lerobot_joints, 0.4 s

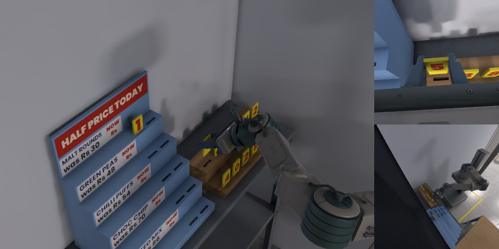R joints -71 75 -84 112 -52 -49 -71, 680 171 161, 79 10 -61, 13 -99 0, 35. Torso joints 533. Camera 1 970 1121, 52 -55 -65, -72 -69 0
{"j1.pos": -71.3, "j2.pos": 74.6, "j3.pos": -83.6, "j4.pos": 112.5, "j5.pos": -52.1, "j6.pos": -48.9, "j7.pos": -70.6, "grip.pos": 32, "t1.pos": 532.6}

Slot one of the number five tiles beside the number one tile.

{"j1.pos": -72.4, "j2.pos": 67.4, "j3.pos": -88.2, "j4.pos": 102.5, "j5.pos": -70.5, "j6.pos": -45.0, "j7.pos": -55.6, "grip.pos": 0, "t1.pos": 533.9}
